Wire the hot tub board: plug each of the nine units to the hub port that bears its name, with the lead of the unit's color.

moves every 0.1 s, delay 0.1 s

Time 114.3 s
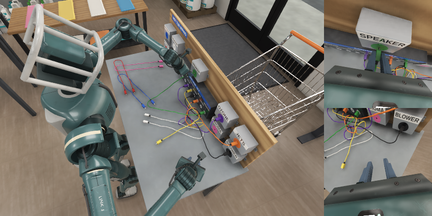C555 R540711323532576556587500450032e469656241 L547695450560577522534500406014e453638479

L508501504
L511501505
L513502505
hold
hold
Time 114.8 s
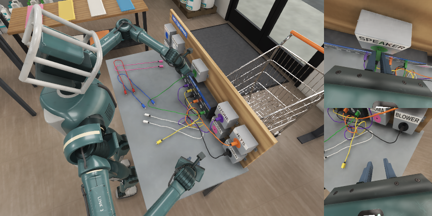C555 R539710323533576556587500450032e469656241 L549695451559578522534500406014e454638478

hold
hold
hold
L504501502501500499500
L501501500501500499512
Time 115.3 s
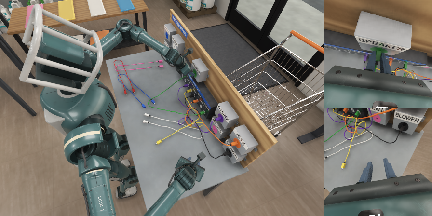C555 R539710323533576556587500450032e469656241 L549695451560577522534500406014e454638478

L500500500
hold
hold
L499499500500500500504
L495497499
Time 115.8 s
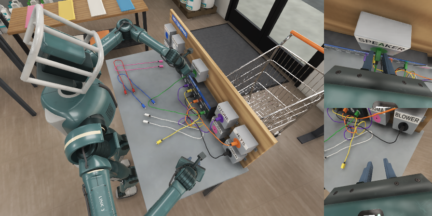C555 R540711323532576556587500450032e469656241 L549695451560577522534500406029e454638478

L489493496500501500500
L475490493500506500500e481491513
L461490491500512500500e469492521
L449496492500519500500e454497529
L441503493500525500500e443505532
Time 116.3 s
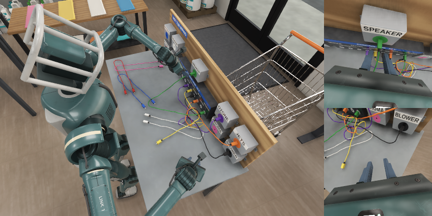C555 R540711323532576556587500450032e469656241 L534691447563576513519500402030e441635486

L437513496500528501500e436513531
L438520499500529500500e432519526
L440527502500529500500
L443533504500529501500
L448539504500529501500
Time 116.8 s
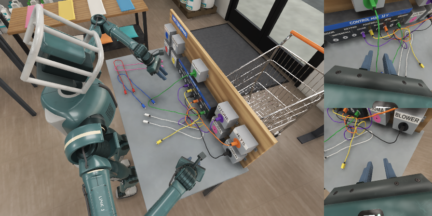C555 R540711323532576556587500450032e469656241 L503701447561577481470501405030e408645498

L453542504500529500500
L459547503500529500500
L466552502500528500500
L476552499501526500500
L485548496501523500500
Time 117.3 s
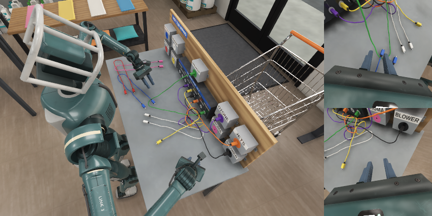C555 R540711323532576556587500450032e469656241 L483726449545576454428500430030e394654499

L493534495501516500500
L498521496500509500500
L500509498
hold
hold
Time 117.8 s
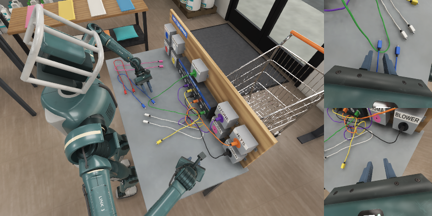C555 R540711323532576556587500450032e469656241 L481736447537576447418500442030e400656499

hold
L504501493500500500496
L508503486500498500500
L512505480500497500500
L514506479500497500500
L512508481500497500500
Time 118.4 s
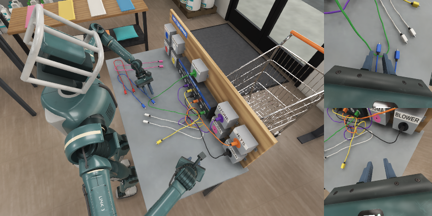C555 R540711323532576556587500450032e469656241 L485738441538577448420500440026e409656499

L509510485500497500500e517507498
L505513492
L502515498
L501514501
L500510500500500500474
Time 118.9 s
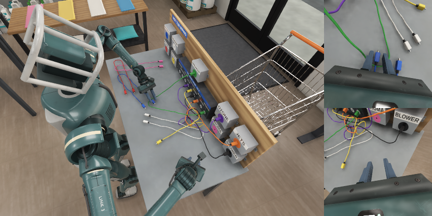C555 R540711323532576556587500450032e469656241 L488744436540577450422500438026e415660498

L500505500
L499502500
hold
L499500500
L499495500
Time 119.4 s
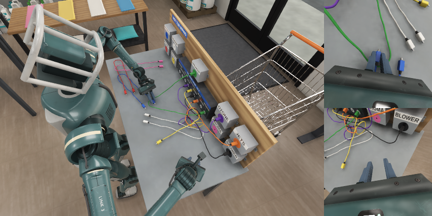C555 R540711323532576556587500450032e469656241 L488746436540576450422500438014e415661498

L500487500500499500500
L502471502500495500500
L503457504500491500500
L506448511500483500500
L511447520500476500500
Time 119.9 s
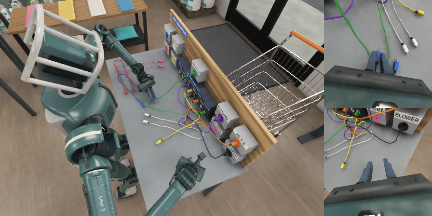C555 R540711323532576556587500450032e469656241 L489732437544577454428500431014e407655499

L519455532500472500500
L526468541500470500500
L533483548499469500500e505494500
L537497550499469500500e518496500
L540510549500470500500
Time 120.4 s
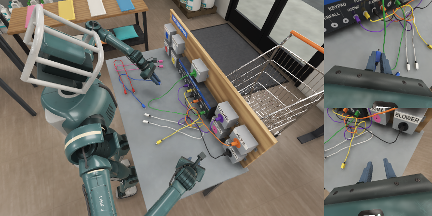C555 R540711323532576556587500450032e469656241 L502715457561577482471500404014e405651499

L541519546500470500500
L543526541500470499500
L543529536500471499500e549514490
L538530528500477500500
L532526520500484500500
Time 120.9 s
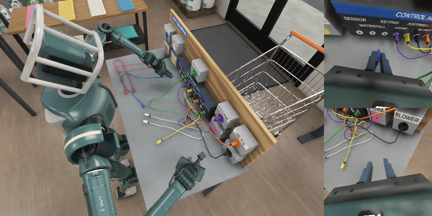C555 R540711323532576556586500450032e469656241 L524726478563576515523500403014e426657495

L521519511500491500500
L512512505
hold
L501502500
hold
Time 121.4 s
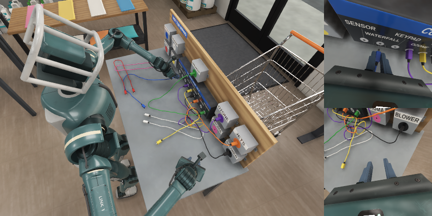C555 R540711323532576556587500450032e469656241 L531733483561576522534500406014e433660493

hold
L505501501502499496500
L510501503503499492500
L510501503502499493500
L507500503
L506500502
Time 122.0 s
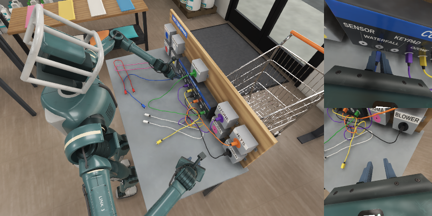C555 R540711323532576556587500450032e469656241 L535733484566571525535500406014e434663492

L506500502
L507501502
L509501503
L511502504
L511503504
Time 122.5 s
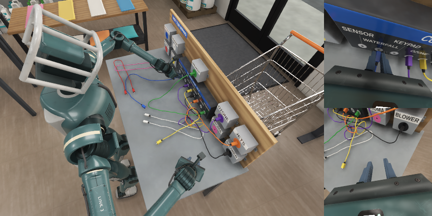C555 R539710323532576556587500450032e469656241 L537733484566571525535500406014e435663491

hold
hold
hold
L504502501e503498499
L501500500500500499512
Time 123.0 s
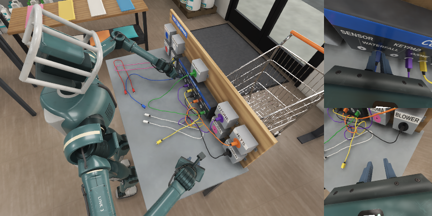C555 R539710323532576556587500450032e469656241 L538733485566571525535500406014e436663491

L500500500
hold
hold
L499499500500500500504
L496496499
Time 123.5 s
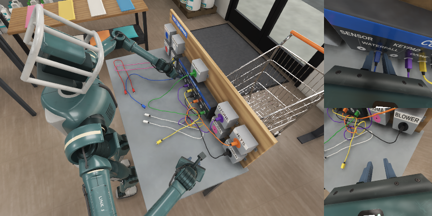C555 R540711323532576556586500450032e469656241 L538733485566571524535500406029e436662491

L491490497501502500500
L479482494501506501500
L467475492500512501500
L454472491499519501500
Re500500499 L447474491500525502500e437478514
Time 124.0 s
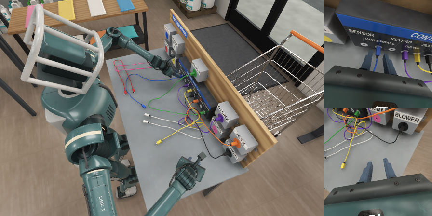C555 R540711323532576556587500450032e469656241 L527725482568571517524500403030e421656497

Re500500499 L446479493500526502500e439479508
Re501500500 L451485494500524501500e445487502
L454489496500522501500
L453493497500522502500
L452495497500523502500
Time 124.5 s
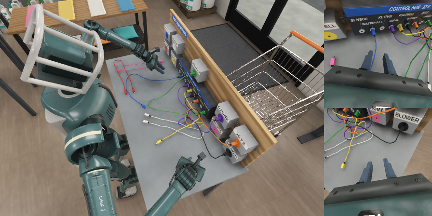C555 R540711323532576556587500450032e469656241 L504716480568573491486501401030e397651499

L449497497500525501500
L442500497500527501500
L437506497501530502500
L437511496501531502500e465511484
L440520495501531502500e475511487
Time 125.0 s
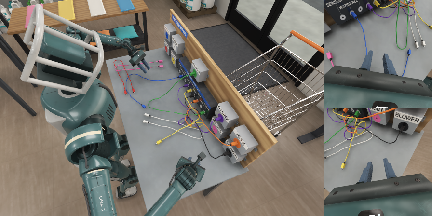C555 R540711323532576556587500450032e469656241 L472716478553575460439501421030e369658491

L445528493501530501500
L456535491501528501500
L468539490501525502500e511492507
L482533491501518502500e519490511
L492523494500511501500e517492509
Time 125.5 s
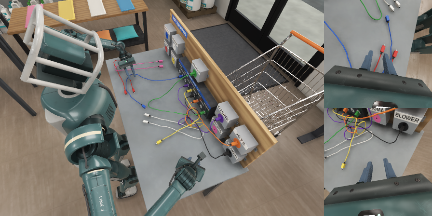C555 R540710323532576556586500450032e469656241 L450731474527577442409500458030e369657491

L497512496
hold
hold
hold
hold
hold
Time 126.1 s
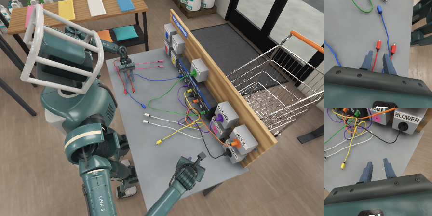C555 R540711323532576556587500450032e469656241 L448736473523577440407500464030e372657492

L501500500
hold
L501500500
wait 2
L503505492500501500500
L506512484
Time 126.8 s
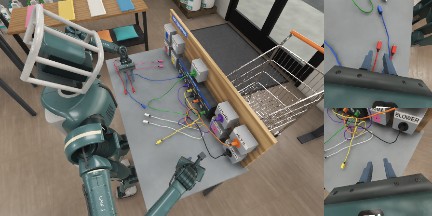C555 R540711323532576556587500450032e469656241 L449736472524577440407500463030e372657493

L508519478500502500500
L508523477
L506519482
L503511490501500500470
L501504497
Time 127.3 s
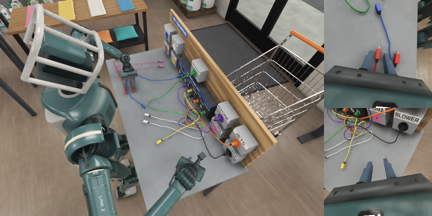C555 R540711323532576556587500450032e469656241 L452745462522577440406500466028e382656496

L500502499
hold
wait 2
L500499500
L501494500500499500500
L502485500500496500500
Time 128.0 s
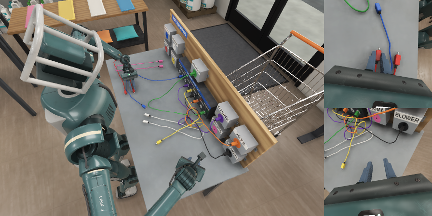C555 R540711323532576556587500450032e469656241 L452746462522577440406500466014e381656496

L504469500500489500500
L508455500499483500500e464496487
L518446500499477499500e468495487
L529445499499473500500
L542454499499471500500
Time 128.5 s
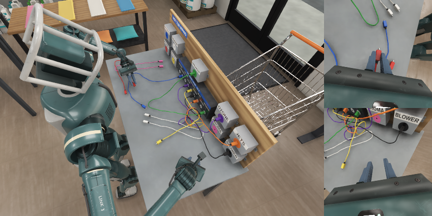C555 R540710323532576556587500450032e469655241 L456728462536577447417500445014e369655491

L553463501500470500500
L560477502499470500500
L563488503499470499500
L564500504499470499500
L565508505500471500500
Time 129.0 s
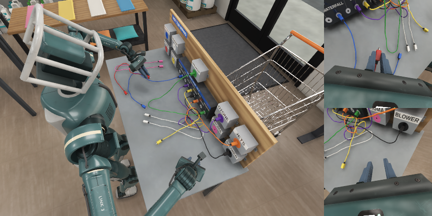C555 R540711323532576556587500450032e469655241 L486712463559577475460500408014e387654497

L564516507500471500500
L564521509500469500500
L561527511499469499500e573514492
L559532513500470500500
L551532514500475500500
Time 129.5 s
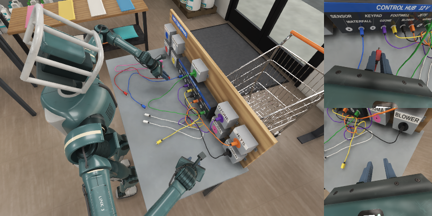C555 R540711323532576556586500450032e469655241 L516720466564577503506500400014e417658498

L542530512500481500500
L527522510501489500500
L515515507501495501500
L506508504
L502503502500499500500
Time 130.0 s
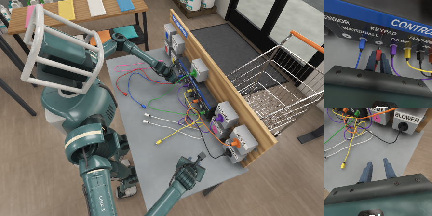C555 R540711323532576556587500450032e469656241 L536732471561576521533500406014e438667489

L500501501
hold
hold
hold
L499501500
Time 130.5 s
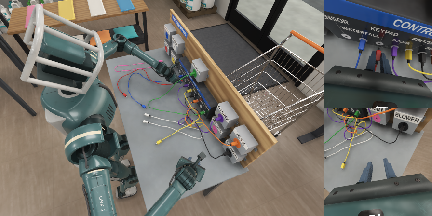C555 R540711323532576556587500450032e469656241 L536733471561576522534500406014e438667489

hold
hold
hold
hold
hold
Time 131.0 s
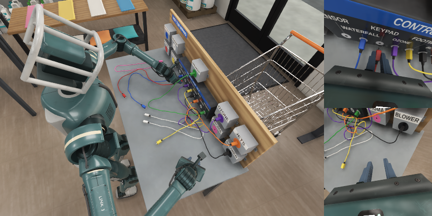C555 R540711323532576556587500450032e469656241 L536733471561576522534500406014e438667489

hold
hold
hold
hold
L503500501500500501500
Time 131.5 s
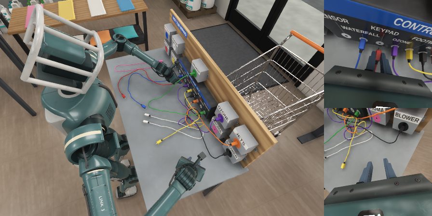C555 R540711323532576556587500450032e469656241 L536733471561576522534500406014e438667489

L506500502499499502500
L507500502
L506500502
L506500503
L506500503
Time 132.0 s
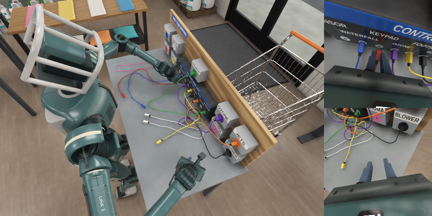C555 R540711323532576556587500450032e469656241 L539733472559578522535500406014e440667488

L507500502e507496497
L508501503e506497497
L510502504
L510502503
L508502503
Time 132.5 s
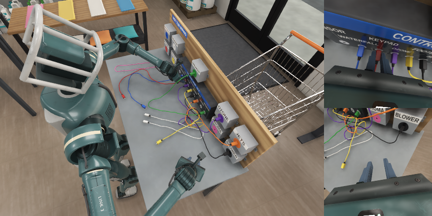C555 R539710323532576556587500450032e469656241 L541733473559578522535500406014e443666487

hold
hold
hold
L503501501
L501500500500500499512
L500500500
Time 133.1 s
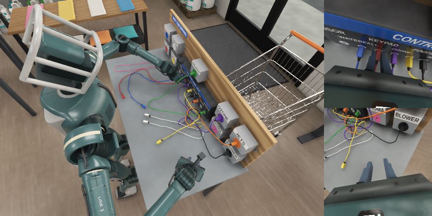C555 R540711323532576556587500450032e469656241 L541733473559578522535500406014e442666487

hold
hold
L499500500500500500504
L495495499
L488488498
